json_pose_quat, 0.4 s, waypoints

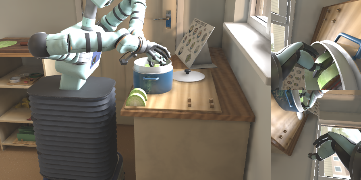R 519 -338 264, 76 0 -64, 22 94 26, 31, tips 13 18 105, 18 61 105, 3 62 106. L 459 -34 145, 2 41 -91, -100 1 -2, 31, tips 12 -17 104, 18 -61 105, 4 -61 105. Base. Camera 578 -1464 589, -15 92 -37, 99 15 -3
{"right": {"position": [0.519, -0.338, 0.264], "rotation": [0.415, 0.159, 0.893, 0.075], "gripper": 0.031, "thumb": [0.013, 0.018, 0.105], "index": [0.018, 0.061, 0.105], "middle": [0.003, 0.062, 0.106]}, "left": {"position": [0.459, -0.034, 0.145], "rotation": [0.155, -0.690, 0.693, 0.141], "gripper": 0.031, "thumb": [0.012, -0.017, 0.104], "index": [0.018, -0.061, 0.105], "middle": [0.004, -0.061, 0.105]}, "base": [0.000, 0.000, 0.000]}

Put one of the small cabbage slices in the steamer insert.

{"right": {"position": [0.518, -0.338, 0.264], "thumb": [0.012, 0.018, 0.105]}, "left": {"position": [0.459, -0.034, 0.183], "gripper": 0.030, "thumb": [0.012, -0.018, 0.104], "middle": [0.004, -0.060, 0.105]}, "base": [0.000, -0.001, 0.001]}
